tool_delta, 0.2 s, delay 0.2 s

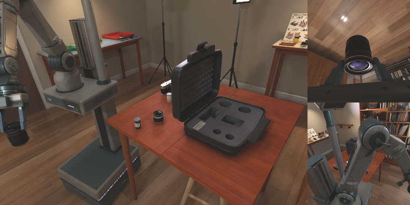R -546 387 565, 7 88 -48, 99 0 15, 59. Base. Camera 1342, -3 49 87, 100 7 0

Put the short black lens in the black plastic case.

R500501499500500500490 B544502557
